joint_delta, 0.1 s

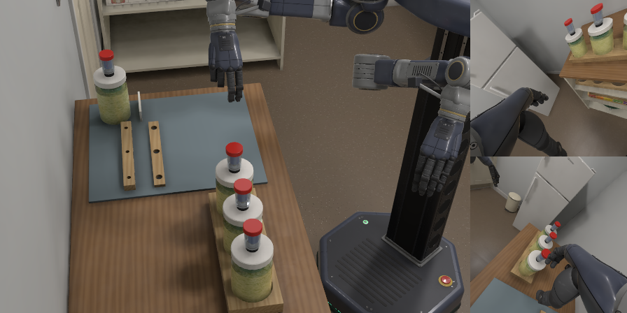R joints 41 96 -56 66 100 -91 -26, 567 -195 1184, 1 0 -100, 55 84 0, 54, tips 15 12 125, 24 81 125, 6 81 126, -10 40 66, -22 39 60. L joints -58 82 54 137 -80 -99 -51, 355 237 1084, 0 0 -100, -94 -34 0, 96, tips 15 12 123, 21 -106 124, 4 -106 125, -13 -107 122, -28 -104 102. Torso joints 583. Base. Camera 1417 803 2158, -48 -56 -67, -76 65 0

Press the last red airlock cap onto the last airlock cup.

R568496526545527465494501t500500500i500500500m500500500r500500500l501500500 L496490514505514506502500 T505 B500500500
